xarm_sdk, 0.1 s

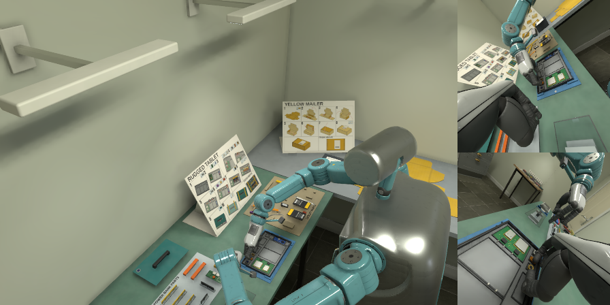R 477 64 8, 0 10 -99, -1 99 10, 9, tips 18 29 107, 18 63 108, 6 44 71. L 458 220 71, 0 0 -100, -42 91 0, 0, tips 21 -44 80, 18 -48 125, 6 -43 74. Base. Camera 14 922 1145, 46 -70 -55, -84 -54 -2
right.set_servo_cartesian([476.9, 64.2, 7.9, 174.2, 0.2, -179.6])
right.set_gripper_position(78)
right.move_thumb(17.7, 29.4, 106.6)
right.move_index(18.2, 62.7, 108.1)
right.move_middle(6.3, 43.6, 70.7)
left.set_servo_cartesian([457.5, 219.5, 71.1, 179.8, -0.1, -154.9])
left.set_gripper_position(0)
left.move_thumb(21.1, -43.9, 80.2)
left.move_index(17.5, -48.0, 124.6)
left.move_middle(5.9, -43.2, 74.2)
base.move(0.0, 0.0, 0.0)

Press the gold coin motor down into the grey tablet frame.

right.set_gripper_position(70)
right.move_thumb(17.8, 29.9, 106.6)
right.move_index(18.1, 63.2, 108.2)
right.move_middle(6.3, 43.6, 73.8)
left.move_thumb(21.4, -44.2, 80.5)
left.move_index(17.0, -48.4, 124.7)
left.move_middle(5.8, -43.2, 74.1)
